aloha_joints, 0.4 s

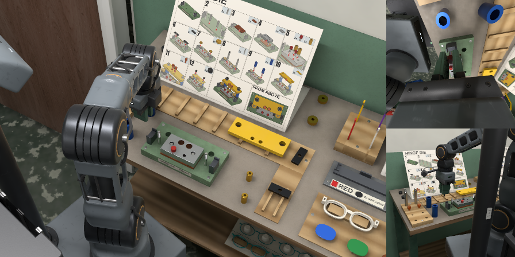R joints -33 -8 126 1 62 110, 316 172 127, 0 1 -100, 98 22 0, 12. Torso joints 360. Base. Camera -248 -487 1152, 47 41 -78, 67 -74 1
[-0.584, -0.140, 2.193, 0.013, 1.086, 1.926, 0.13, 0.360, 0.000, 0.000, 0.000]

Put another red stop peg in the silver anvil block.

[-0.289, -0.229, 2.306, 0.005, 1.066, 1.634, 0.00, 0.360, 0.000, 0.000, 0.000]
